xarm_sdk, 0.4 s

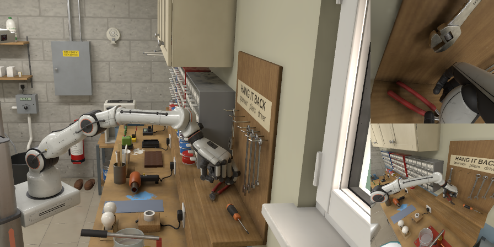R 334 -815 30, 1 -9 -100, 18 -98 9, 28, tips 23 32 155, 23 101 156, 9 62 106, -14 57 94, -30 56 85. Camera -761 -1529 651, 75 61 -28, 63 -77 2
arm.set_servo_cartesian([333.7, -814.5, 30.1, 175.0, 0.2, 10.4])
arm.set_gripper_position(173)
arm.move_thumb(23.3, 32.2, 154.5)
arm.move_index(23.3, 100.9, 156.1)
arm.move_middle(8.8, 61.6, 105.6)
arm.move_ring(-13.9, 57.1, 93.6)
arm.move_little(-30.0, 55.7, 84.8)

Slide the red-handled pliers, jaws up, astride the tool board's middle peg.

arm.set_servo_cartesian([333.6, -814.9, 19.3, 175.0, 0.2, 10.2])
arm.set_gripper_position(174)
arm.move_thumb(22.8, 32.1, 154.7)
arm.move_index(23.3, 101.1, 156.2)
arm.move_middle(8.8, 61.5, 105.5)
arm.move_ring(-14.1, 57.0, 93.8)
arm.move_little(-29.6, 55.7, 84.9)
